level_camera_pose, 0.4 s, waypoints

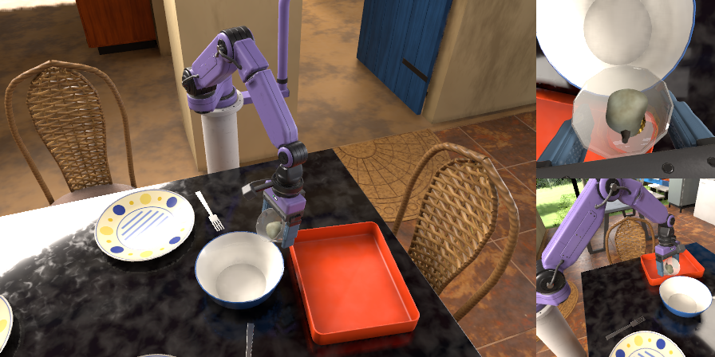R 21 778 700, -13 99 -8, -53 0 85, 77. Camera 918, 0 66 75, 100 0 0
R505694425487599492447500585077

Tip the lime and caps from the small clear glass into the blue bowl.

R504696424506600504447500585067
